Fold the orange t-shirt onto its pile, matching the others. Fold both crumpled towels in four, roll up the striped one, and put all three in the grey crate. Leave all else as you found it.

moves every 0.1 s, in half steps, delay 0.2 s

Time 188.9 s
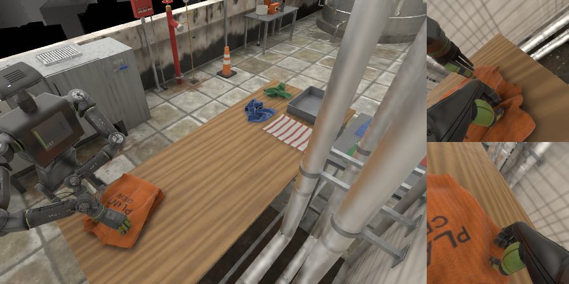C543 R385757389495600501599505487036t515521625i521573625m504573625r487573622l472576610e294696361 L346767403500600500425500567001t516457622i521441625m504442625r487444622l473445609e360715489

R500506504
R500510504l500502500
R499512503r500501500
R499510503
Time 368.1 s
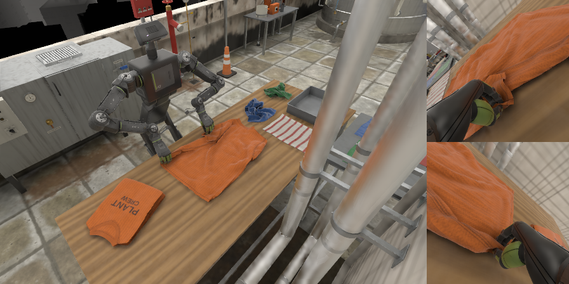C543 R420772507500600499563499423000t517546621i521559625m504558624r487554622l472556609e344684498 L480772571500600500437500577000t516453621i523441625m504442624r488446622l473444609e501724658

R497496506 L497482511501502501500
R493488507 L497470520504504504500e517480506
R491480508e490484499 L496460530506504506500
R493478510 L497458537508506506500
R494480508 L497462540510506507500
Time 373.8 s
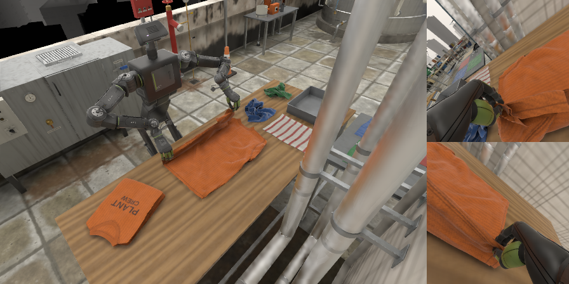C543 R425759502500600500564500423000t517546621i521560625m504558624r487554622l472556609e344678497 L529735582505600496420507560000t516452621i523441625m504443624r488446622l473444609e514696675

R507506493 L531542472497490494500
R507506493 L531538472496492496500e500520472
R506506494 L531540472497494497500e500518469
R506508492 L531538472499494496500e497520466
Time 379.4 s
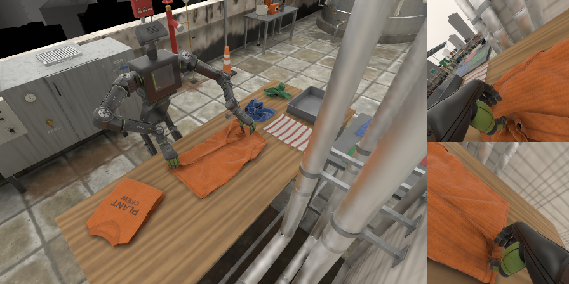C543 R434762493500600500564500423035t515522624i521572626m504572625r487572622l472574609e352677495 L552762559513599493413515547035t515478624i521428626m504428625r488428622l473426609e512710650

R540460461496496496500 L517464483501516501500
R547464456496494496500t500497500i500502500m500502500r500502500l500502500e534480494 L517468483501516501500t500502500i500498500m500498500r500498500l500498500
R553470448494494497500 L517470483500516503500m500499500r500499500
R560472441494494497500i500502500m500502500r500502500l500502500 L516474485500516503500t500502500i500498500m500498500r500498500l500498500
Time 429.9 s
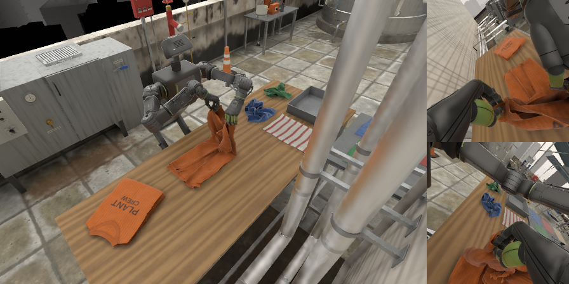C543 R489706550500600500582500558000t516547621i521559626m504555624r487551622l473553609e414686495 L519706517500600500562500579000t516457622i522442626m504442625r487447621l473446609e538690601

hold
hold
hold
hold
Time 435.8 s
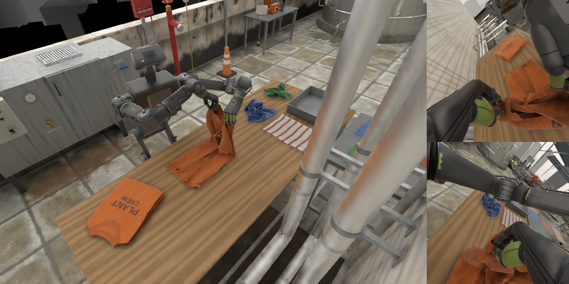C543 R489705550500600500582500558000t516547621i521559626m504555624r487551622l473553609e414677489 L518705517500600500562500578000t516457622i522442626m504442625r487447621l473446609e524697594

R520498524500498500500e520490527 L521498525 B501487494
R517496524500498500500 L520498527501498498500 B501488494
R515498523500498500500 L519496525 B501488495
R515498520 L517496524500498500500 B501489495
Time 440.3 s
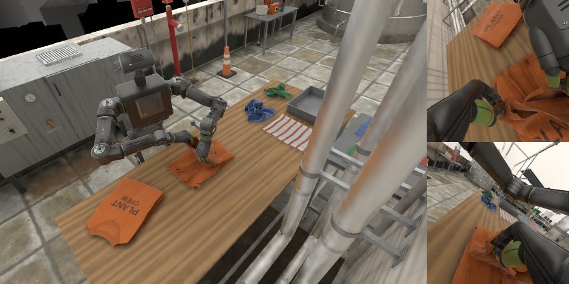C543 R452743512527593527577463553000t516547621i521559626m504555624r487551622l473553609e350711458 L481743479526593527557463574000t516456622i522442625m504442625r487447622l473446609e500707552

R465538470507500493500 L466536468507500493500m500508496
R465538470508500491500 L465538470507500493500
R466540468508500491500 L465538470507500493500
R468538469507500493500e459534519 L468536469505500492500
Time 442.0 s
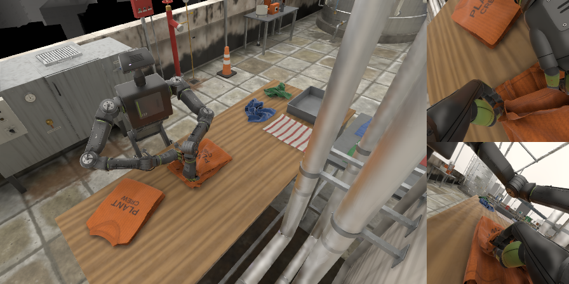C543 R438760498537585537572449547000t516547621i521559626m504555624r487551622l473553609e330727465 L467760465537585537551448569000t516456622i523442626m503443625r487448621l473446609e482709534

hold
L501498503
hold
R501498503 L501498503
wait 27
R496502499501500498500 L497502498501500498500
R491506496502500497500 L493506493504500498500
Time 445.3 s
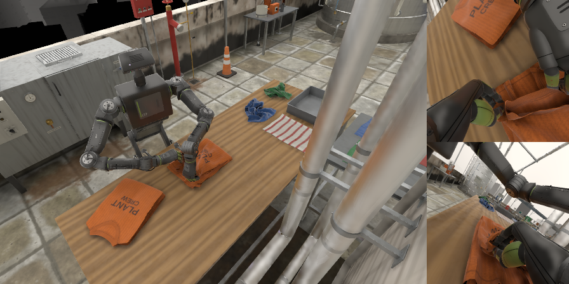C543 R438760498537585537572449547000t516547621i521559626m504555624r487551622l473553609e330727465 L467760465537585537551448569000t516456622i523442626m503443625r487448621l473446609e482709534

R485510490506500494500 L489508488506500494500
R482512488507500493500 L487512484507500493500
R479514488507500493500 L483514482507500493500e457488471
R482514488507500493500 L484514485506502494500e458482470
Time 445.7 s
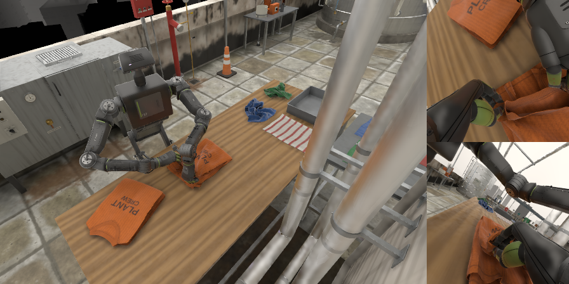C543 R435762496540582540569444545000t516547621i521559626m504555624r487551622l473553609e326730468 L465762462540582540549444567000t516456622i523442626m503443625r487448621l473446609e476709530

R482514488507500493500 L487512484504500493500
R483514489504500493500 L487512484504500493500
R486514493503500495500 L489510488504500493500
R489508495504500498500 L491506492503500495500
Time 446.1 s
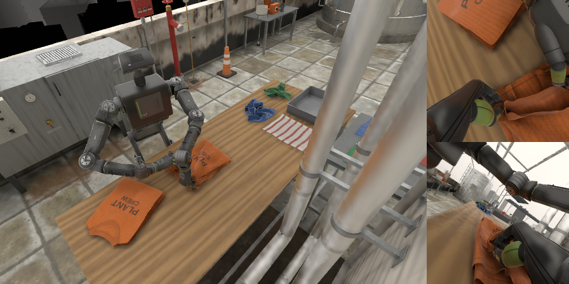C543 R431765493544578544567439542000t516547621i521559626m504555624r487551622l473553609e323733471 L463765459543579544546439564000t516456622i523442626m503443625r487448621l473446609e469706525

R494502498503500499500 L497502498
hold
hold
L501498503
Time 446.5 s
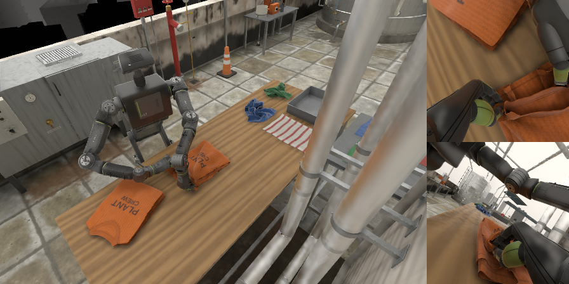C543 R429766492546576546565436541000t516547621i521559626m504555624r487551622l473553609e322735473 L461767457546576546545436562000t516456622i523442626m503443625r487448621l473446609e461706522

hold
R501498503
hold
hold
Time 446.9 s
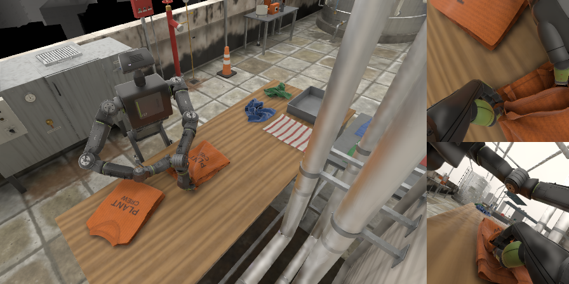C543 R429767492546576546565436541000t516547621i521559626m504555624r487551622l473553609e322735473 L461767457546576546545436562000t516456622i523442626m503443625r487448621l473446609e461706522

hold
R503498502
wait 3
Rt502518491i499483493m501496497r500501500l500501500 Lt502479490i497515493m501506497r500499500l500499500
Rt501504498i499492497m500502500r500506500l499506500 Lt500493497i497507497m501501499r500494500l499494500
Rt499488502i499503499m500508501r500510500l499511500 Lt499510501i498496499m501494500r500489500l500492500
Rt499482503i499507500m500510501r501507499l500512500 Lt499516502i499493499m500492500r501489500l500489500
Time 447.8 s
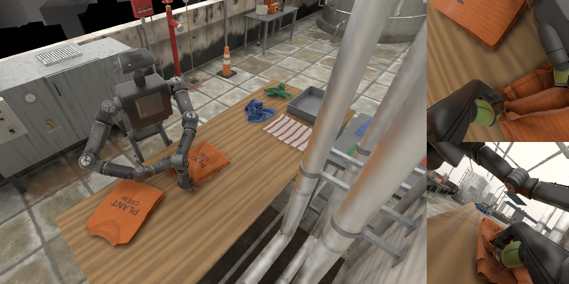C543 R430767492546576546565436541000t516546621i522558626m504555624r487552622l473554609e322736472 L461767457546576546545436563000t516456622i522442626m504443625r487447621l473445609e461706522

Rt500481503i500508500m500508501r500509500 Lt500517502i500493500m500493500r501492500l500493500
Rt500490501i500505500l501504500 Lt500509502m500497501r500496500l500495500
Rt500497500i500501500m500501500 Lt500502501i500499501
Rt500501500l500501500
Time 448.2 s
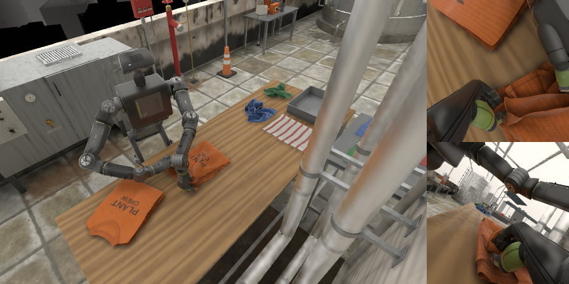C543 R430767492546576546565436541022t515528624i521565625m504565625r488563621l472567609e322736473 L461767457546576546545436563022t515472624i521435625m504434625r488435621l472434609e461706522

hold
hold
R493496496 L494496498495500504500l500499500
R484494487t500499500i500501500m500501500r500501500l500501500 L487494491491500511500t500501500i500499500m500499500r500499500
R479490481 L481492485485500516500l500499500
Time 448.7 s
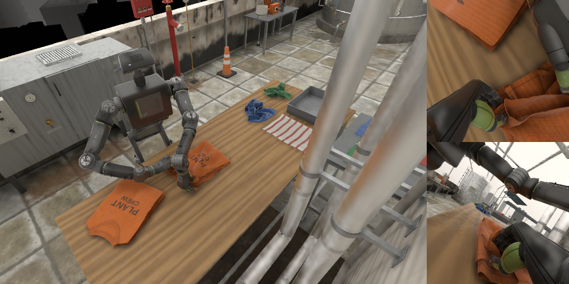C543 R430766492546576546565436541022t515528624i521565625m504566625r487566622l473568609e322735473 L461767457545577545545436563022t515472625i521435626m504435626r487434621l472433609e461706522

R475486476t500498500i500502500m500502500r500502500l500502500 L480488482480500520500t500502500i500498500m500498500r500498500l500498500e531494511
R477482480496500502500t500498500 L488484490478500522500e547492519
R484478485492500509500t500496500i500504500m500504500r500504500l500504500 L497480498478500522500t500504500i500496500m500496500r500496500l500496500
R491472489486500515500 L501474503480500520500
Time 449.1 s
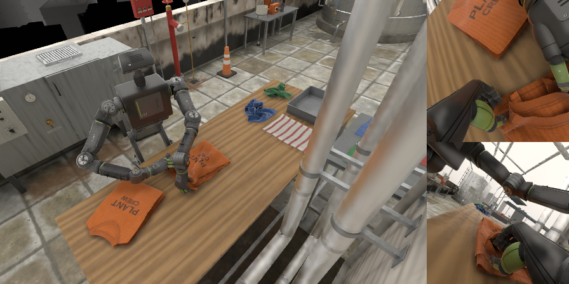C543 R425765487546577545566437541025t515527624i521567625m504567625r487567622l472569609e318733472 L457765452535587535552451570025t515473625i521433626m504433626r487432621l472431609e469705525

R494468491481500518500t500495500i500505500m500505500r500505500l500505500e500448471 L505466503480500520500t500504500i500496500m500496500r500496500l500496500
R496464495478498522500m500503500 L506462502481500521500t500503500i500497500m500497500r500497500l500497500
R498464496477500523500t500495500i500505500m500504500r500504500l500505500 L508462503482500520500t500504500i500496500m500496500r500497500l500496500
R502470501478500522500i500503500m500503500r500503500l500503500 L507468504485500516500t500504500i500496500m500496500r500497500l500496500
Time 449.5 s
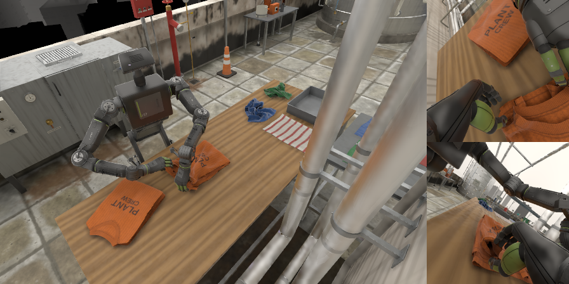C543 R422759484536586536572450548035t515522624i521572625m504572625r487572622l472574609e317722467 L457760451521596520558471576034t515477625i521429626m504429626r487428622l472426609e480707532

R504474505478500522500t500495500i500504500m500505500r500505500l500504500 L506476506486500515500t500504500r500497500l500496500
R509478511478500522500i500503500l500503500 L506480509487500513500t500504500i500497500m500497500r500496500l500496500
R515480517478500522500t500495500i500505500m500505500r500505500l500505500 L509482511488500511500t500504500i500496500m500496500r500496500l500496500
R521484523477498523500m500503500r500503500 L513486516491500511500t500505500i500496500m500496500r500496500l500496500
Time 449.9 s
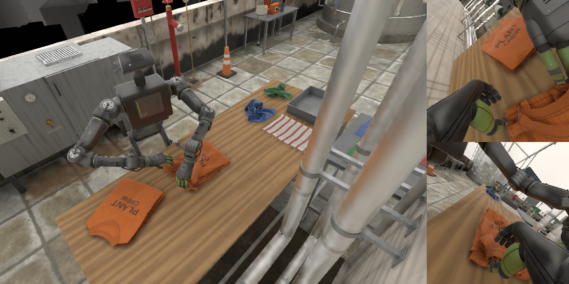C543 R422754483522595522578469554043t515518624i521576625m504576625r487576622l472578609e320715463 L457754451511599510561485578042t515481625i521425626m504425626r487425622l472422609e485709536

R524486525478500522500t500497500i500503500m500503500r500503500l500503500 L515488517492500509500i500496500m500496500r500496500l500497500
R522490524483500518500i500502500 L513492516493500507500t500503500l500498500
R516492520488500511500 L508494513494500506500
R509496511494500506500 L504496508
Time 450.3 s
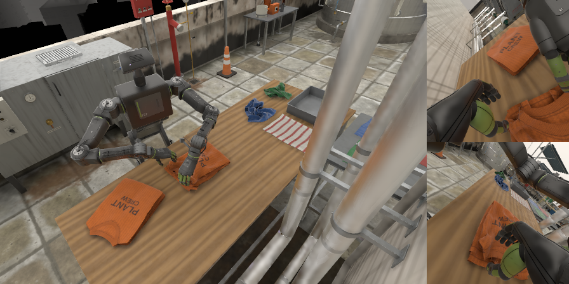C543 R426751487504600504582494558053t515513624i521581625m504581625r487582622l472584609e333707458 L460751454502600502561497579052t515487625i521419626m504419626r487419622l472417609e492712544

hold
R499498502
hold
hold
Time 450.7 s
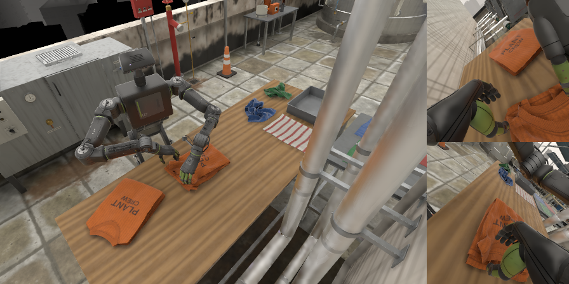C543 R427751488500600500582500558054t515512624i521582625m504582625r487582622l472584609e336706458 L461751455500600500562500579054t514488625i521419626m504419626r487418622l472416609e493712545

hold
R501508506 L499508504
R503520507500498500500i500499500m500499500 L500520507500502500500t501499500i500501500m500501500r500501500l500501500e502504504
R503534509499494502500 L502532511500504500500
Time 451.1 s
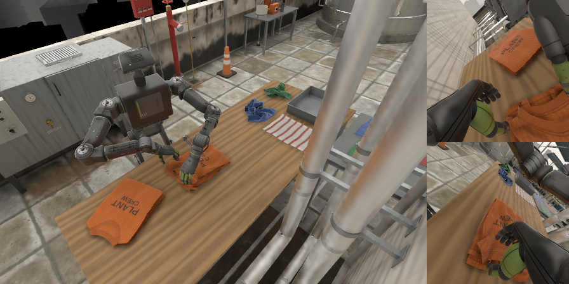C543 R427752489501600501582499558054t515512624i521582625m504582625r487582622l472584609e336707458 L461752455500600500562500579054t514488625i521419626m504419626r487418622l472416609e493713545

R507542512497492501500t500502500r500499500l500499500e513514502 L504538512500504500500l500501500
R508544513498492499500t500501500 L503546514500504500500t500494499i500502499m500502499r500501500
R507544512500494500500t500501500i500499500 L503544514500504500500t500499500i500501500l500501500
R506536509500496500500 L502536511m500501500
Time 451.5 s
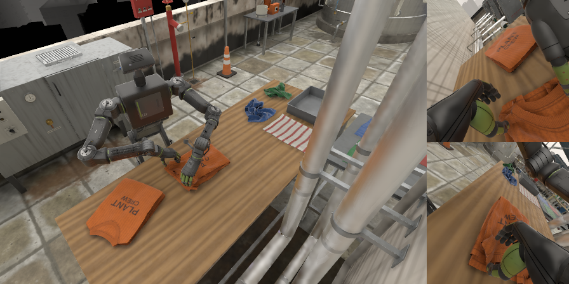C543 R429760491500600500579500562053t515513624i521581625m504581625r487582622l472583609e338710458 L461760457500600500564500577051t515486625i521420626m504420626r487419622l472417610e493716547

R504524508500496500500 L502524508500502500500
R501510506
L498500503
hold
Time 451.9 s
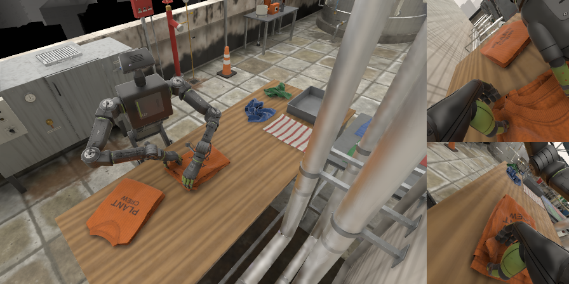C543 R430766492500600500577500564052t515513624i521580625m504581625r487581622l472583609e340713459 L462766458500600500565499576050t515486625i521420626m504421625r487419622l473418610e493719548

L499498502
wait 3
R498498499
L497496501
hold
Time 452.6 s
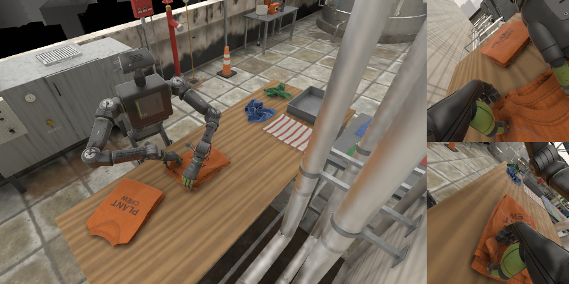C543 R430766492500600500577500564052t515513624i521580625m504581625r487581622l472583609e340714459 L462766458500600500565499576050t515486625i521420626m504421626r487419622l473418610e493719548

hold
L501498503
R499502504502500497500 L502500504501500498500
R501506506504500493500 L504504505504500493500
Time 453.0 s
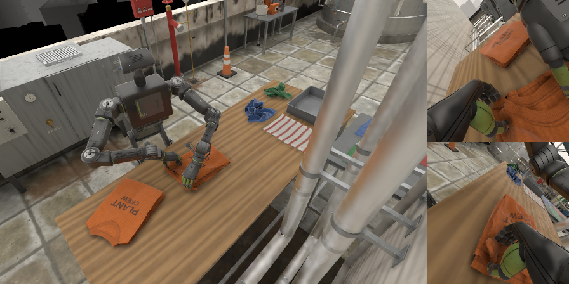C543 R430766491500600500577500564052t515513624i521580625m504581625r487581622l472583609e340714459 L461766458500600500565499576050t515486625i521420626m504421626r487419622l473418610e493719548

R504508505508500491500 L503508507508500491500
R504508505508500491500 L502508508508500491500
R502506504507500493500 L503506507507500493500
R502502504 L502502504
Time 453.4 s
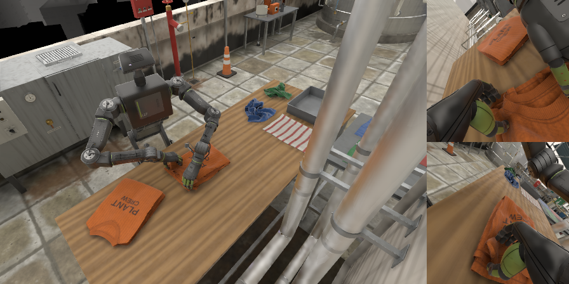C543 R430768492506600505577492564052t515513624i521580625m504581625r487581622l472583609e338717460 L462768459506600505565492576050t515486625i521420626m504421626r487419622l473418610e492718547

hold
R501498503
hold
hold
R499504502 L499504502
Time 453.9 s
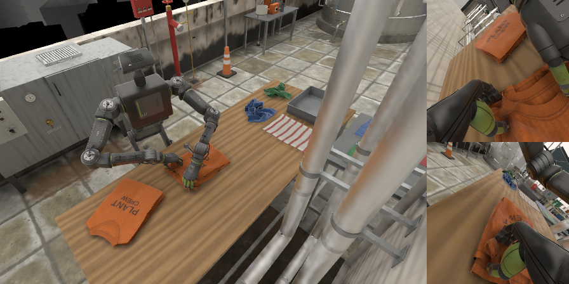C543 R431769493507599507576490564052t515513624i521580625m504581625r487581622l472583609e337718460 L463769460507599507565490575050t515486625i521420626m504421626r487419622l473418610e492718546

R501510503 L499510502
R501514503 L499514502
R501512503 L499512502
R499508502 L501508503
Ri500501500 L501504503
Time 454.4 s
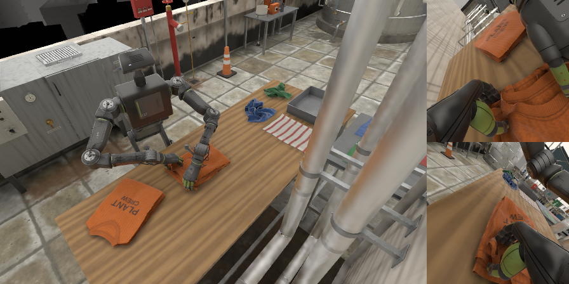C543 R431771493507599507577490564052t515513624i521580625m504580625r487581622l472583609e337719461 L463771460507599507565490575050t515486625i521420626m504421625r487420622l473418610e491719546

Lm500499500
hold
Lt500499499i500500499
Rt500501500r500495500l500495500 Li500501499r500505500l500504500
Rt501508500i500496500m500498500r500494500l500494500 Lt500492499i500505499m500502499r500507500l500507500
Rt501515498i500492499m500496499 Lt501484498i500508499m500504499
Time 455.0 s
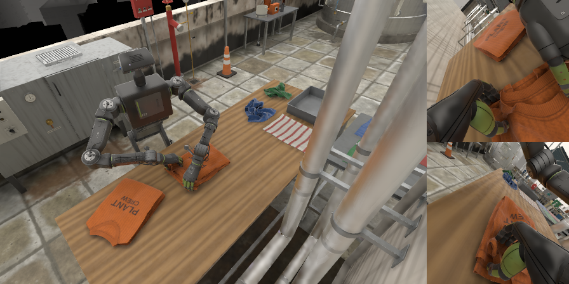C543 R431771493508599507577490564052t515513624i521580625m504580625r487581622l472583609e337719461 L463771460507600507565490575050t515486624i521421625m504421625r487420622l473418610e491719546

Rt501520497i499490499m500494499r500497500l500497500 Lt502479497i500511499m500506499
Ri499490499m500494499r500496500l500497500 Lt502481497i500510499m500506500r500503500l500503500
Rt500507499m500495500r500495500l500495500 Lt501489498m500505500r500505500l500504500
Rt500501500i500495500m500495500r500495500 Lt500496499i500503500m500504500r500505500l500505500
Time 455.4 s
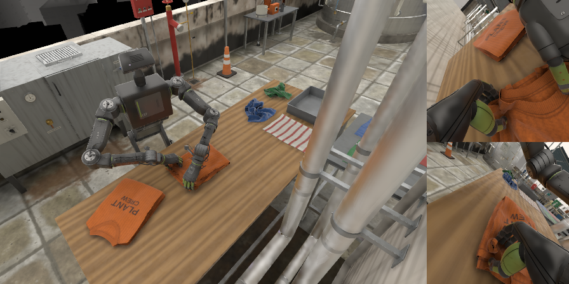C543 R431771493508599507576489564032t516529622i521574625m504577624r487575622l472576609e337719461 L463772460507599507565490575029t516472623i521430624m504426624r487426622l473425610e491719546

R497506501t500497501i500498500m500497500r500498500l500498500 Lt500502501i500499501m500501501r500502500l500502500
Rt500493502i500501501m500499501r500502500l500502500 Lt499508502i500495501m500498501r500498500l500497500
Rt499490502i500502501m500500501r500504500l500504500 Lt499512502i500493501m500497501r500495500l500495500
Rt499491501i500503500r500504500 Lt499512502i500494501m500497500
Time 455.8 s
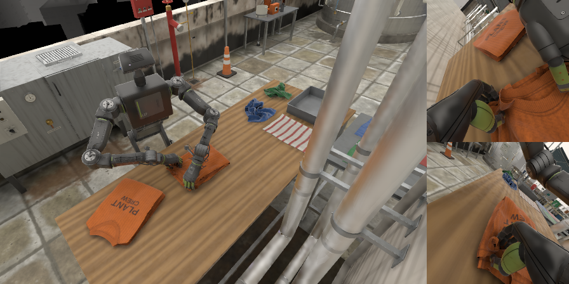C543 R431771493508599508576489564029t516529623i521572625m504574625r487571622l472572609e337719461 L463772460507600507565490575022t516468622i521433624m504430625r487431622l473429610e491719546

Rt499492501 L501502503t500511502i500495501
Rt500493501i501503500 Lt500509501m500498500
hold
Rt500498500i500502500r500496500l500496500 Lt500501500i500499500r500504500l500504500
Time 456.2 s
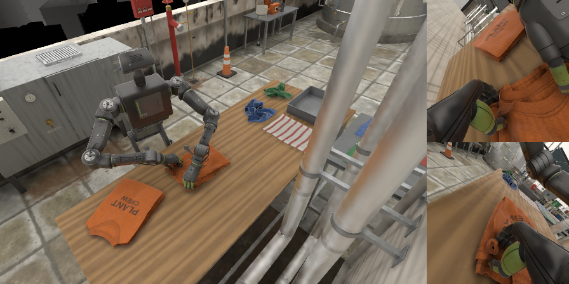C543 R431771493508599508576489563037t515522624i521573625m504574625r487575622l472576609e337719461 L462771460507600507565490575036t515478624i521427625m504427625r487426622l473425610e491719546

Rt500505499i500498500m500499500r500494500l501495500 Lt501493499i500503499m500501500r500506500l500505500
Rt501510498i500496499m500497499 Lt501485498i500507499m500503500
Rt501515497i500493499m500496499l500498500 Lt502479495i500510498m500505499
Rt501515497i500492499m500495499 Lt502479494i500511498m500505499l500502500
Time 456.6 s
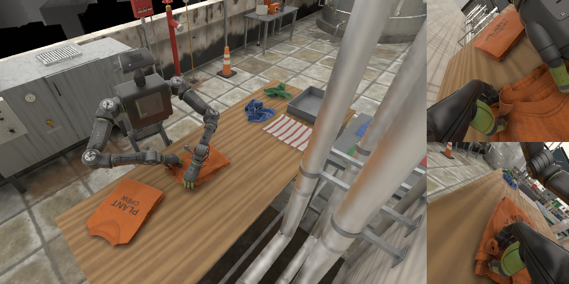C543 R431771493508599507576489564035t515523624i521573625m504574625r487570622l472572609e337719461 L462772460507600507565490575034t515477624i521429625m504427625r487431622l472429610e491719546

Rt502519494i499489498m500493499r500499500l500499500 Lt502485496m500505499r500503500l500503500
Rt502518494i499488498m500492499r500497500l500498500 Lt501494499r500504500l500504500
Ri500489498m501492499r500497500l500497500 Lt500499500i500503500r500504500l500504500
Ri500490498m501492499r500496500l500496500 Lt500499500m500502500r500504500l500504500
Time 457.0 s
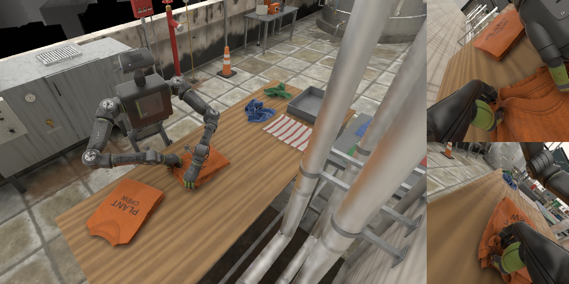C543 R432771493508599508576489564015t516539620i521567624m504571624r487569622l472571609e337719461 L463772460507600507565490575009t516460620i521438624m504433624r487433622l472432610e491719546

Rt501510497r500496500l500496500 Lt500499501
R494508501t501512496i500489497m500491498r500496500 L501502503t500497499i500503499m500502500
Rt501513495r500496499l500498500 Lt501492498i499506499m500503500r500502500l500501500
Rt501515494i500488497m500491498l500498500 Lt501489496i499508498m500504500l500502500
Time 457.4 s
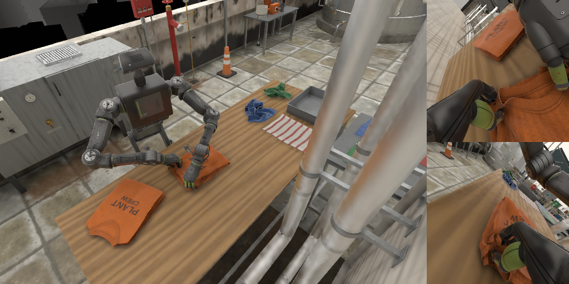C543 R432771493508599508576489564011t517541620i521565624m504569625r487566622l472567609e337719461 L463772460507600507565490575009t516461621i521438624m504435624r487437622l472436610e491719546

Rt501517492i499487496m500490497 Lt502483493i499512497m500506499r500502500
Rt502518492i499486496r500497500l500498500 Lt502482492i500512496m500506498r500503500l500502500
L500502500t502482491i500513495m500506498l500502500
Rt502518492m501490497r500497500 Lt502481491r500503500l500502500
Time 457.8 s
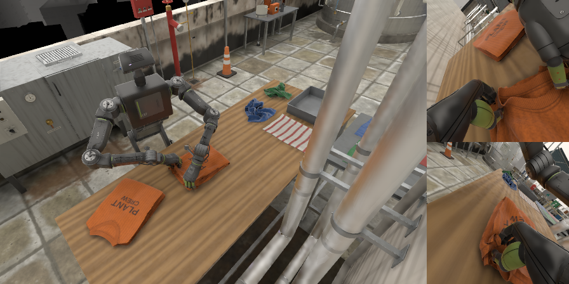C543 R432771493509599507576489564009t517541621i521564625m504567625r487564622l472564609e337719461 L463772460507600507565490575004t516458621i520440624m504438624r487439622l472438610e491719546

Ri500485495r500497499l500499500 Li499514495m501506498l500502500
Rt502519491r500496499 Lt502481491
Rl500499500 Lr501502499
L501504503t502480491m500506498l500501500
R494510501 Li499515495
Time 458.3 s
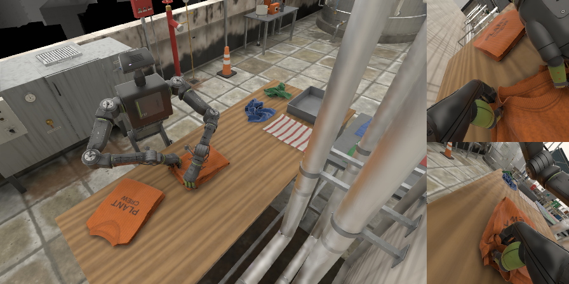C543 R432771493509599507576489564008t517542621i521563625m504565625r487562622l472561609e337719461 L463772460507600507565490575002t516457621i521440625m504440624r488443621l472441610e491719546

Rm500490497 Lm500507498r500501500
Lt502479490r500502500l500501500
Li500516494m500507498
Ri499485495l501499500 Lm500507497l500502500
Rt502520491
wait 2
Ri500484495r501497499
hold
Rm501490497 Lt502478490
Rr500496500 Lr500501500
Rl500499500 Lm501508497
R494508501t502521490 L501502503i499517493
R496504502 L502498504t502478489r500502500
R498496503 L504490505
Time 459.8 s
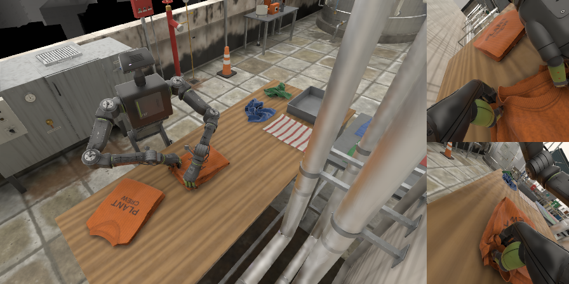C543 R432771493509599508576488564007t517541621i520563625m504565625r487561623l473560609e337719461 L463772460507600506565490575001t516457622i521440625m504440625r488445622l472444610e491719546

R501486506 L506480506l500501500
R504478508i500484494m500490496 L506472509i499518493
R505472511 L505470511
R505470511 L506470509
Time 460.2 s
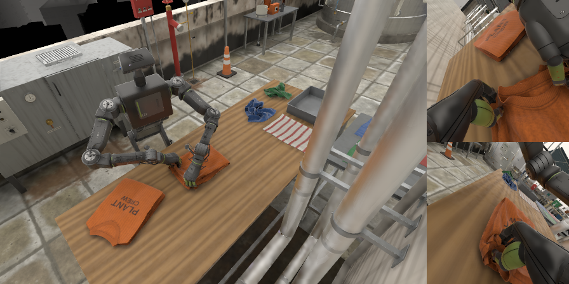C543 R432769493508599507576489564006t517542621i520563625m504564625r487560623l473560609e338718461 L463770460507599507565490575001t516457622i521440625m504441625r488446622l472444610e492719547

R506470509 L506470509
R506470509m501491497r500497499e511484495 L506470509
R506470509e509482494 L506470509
R506472509e512486496 L506472506
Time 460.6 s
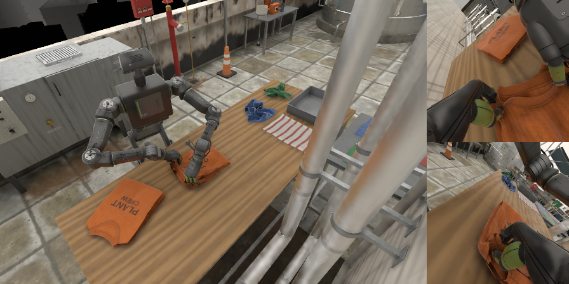C543 R433763495507599507576490564005t517543621i521563625m503563625r487560623l473560609e340715459 L465763462507600507565490575001t516457622i521440625m504441624r488446622l472445610e495715549

R504478508l500499500e507490497 L506478506
R502484504 L501484506
R501492503 L499492504
hold
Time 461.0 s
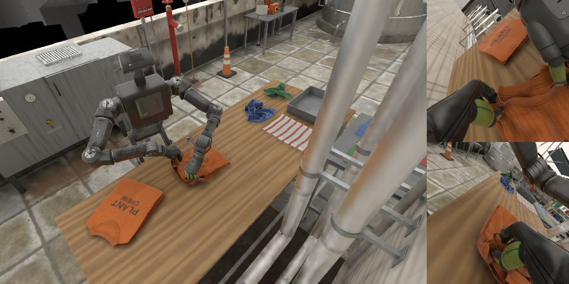C543 R434758496507599507576490564005t517543621i521563625m504563625r487560623l473559609e341713459 L466758463507600507565490575001t516457622i521440625m504441624r488446622l472445610e496714549

Ri499483494
hold
hold
Rt501520491m500491496
Rr500497499
Rm501490496
Rt502521490r501496499
Rl500499500
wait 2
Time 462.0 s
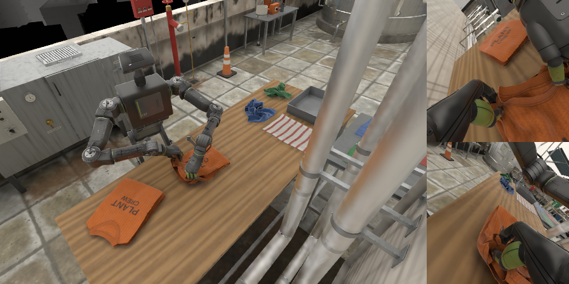C543 R435757496507599507576490564004t517543621i521563626m504563626r487559623l473558609e342712459 L466758463507600507565490575001t516457622i521440625m504441624r488446622l472445610e496713549

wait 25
R504486508 L504486508
R510472514 L510472514
R517458521 L517458521
R521448526 L521450526
